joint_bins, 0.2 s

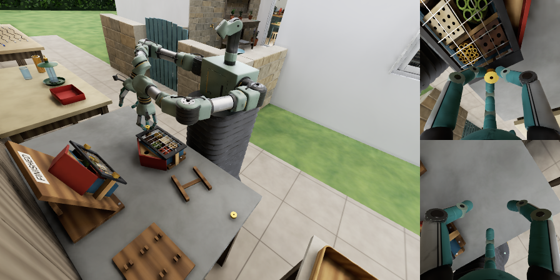R joints 102 61 -99 127 -142 99 1, 496 -308 173, 46 -10 -88, -73 -61 -32, 70, tips 0 -43 147, 37 22 147, -37 22 147. L joints 89 -3 -87 82 -129 113 58, 463 -110 119, 0 0 -100, 98 18 0, 20, tips 0 20 146, 14 -8 146, -15 -9 146. Torso joints 348. Base. Camera 797 693 738, -56 -54 -63, -76 64 11

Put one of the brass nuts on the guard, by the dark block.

128 128 128 128 128 128 128 127 128 128 128 128 128 128 128 128 128 127 128 127 127 128 127 128 8 128 128 128 128 128 128 128 128 128 128 128 128 128
